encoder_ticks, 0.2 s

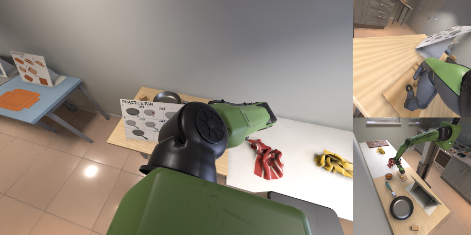R joints -62 39 44 59 25, -112 -487 26, 5 -2 -100, 96 27 4, 20, tips 17 23 106, 17 71 107, 7 43 74, -10 40 66. Torso joints 923. Base. Head -74 56. Camera 69 -69 806, 15 -54 -83, -96 -27 0
1346,2492,2549,2720,2332,20,17,23,106,17,71,107,7,43,74,-10,40,66,923,0,0,2048,1201,2681

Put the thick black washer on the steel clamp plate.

1365,2481,2534,2719,2218,20,17,22,107,16,72,108,7,43,74,-10,40,66,922,0,0,2048,1201,2681
